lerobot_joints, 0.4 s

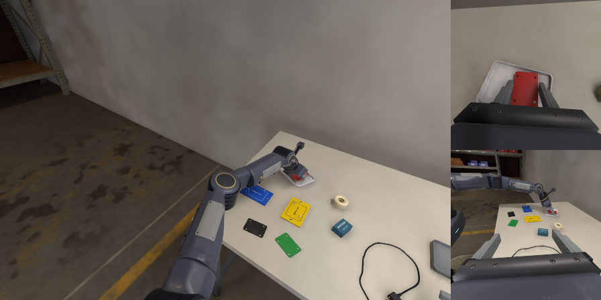R joints 18 36 -4 86 54 80 46, 525 -181 215, 12 94 -31, 99 -8 13, 110. L joints 25 82 62 33 104 -42 -9, 818 281 30, 65 -15 -75, -22 -98 1, 54. Torso joints 428. Camera 40 57 716, 60 52 -60, 66 -75 0
{"right_j1.pos": 17.8, "right_j2.pos": 36.1, "right_j3.pos": -4.0, "right_j4.pos": 85.6, "right_j5.pos": 53.7, "right_j6.pos": 80.5, "right_j7.pos": 46.1, "right_grip.pos": 100, "left_j1.pos": 25.2, "left_j2.pos": 82.3, "left_j3.pos": 62.2, "left_j4.pos": 33.3, "left_j5.pos": 103.9, "left_j6.pos": -42.3, "left_j7.pos": -8.8, "left_grip.pos": 49, "t1.pos": 427.7}

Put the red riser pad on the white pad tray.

{"right_j1.pos": 17.8, "right_j2.pos": 36.1, "right_j3.pos": -4.0, "right_j4.pos": 85.6, "right_j5.pos": 53.7, "right_j6.pos": 80.5, "right_j7.pos": 46.2, "right_grip.pos": 100, "left_j1.pos": 25.4, "left_j2.pos": 83.3, "left_j3.pos": 62.0, "left_j4.pos": 33.0, "left_j5.pos": 103.6, "left_j6.pos": -41.2, "left_j7.pos": -9.1, "left_grip.pos": 58, "t1.pos": 427.7}
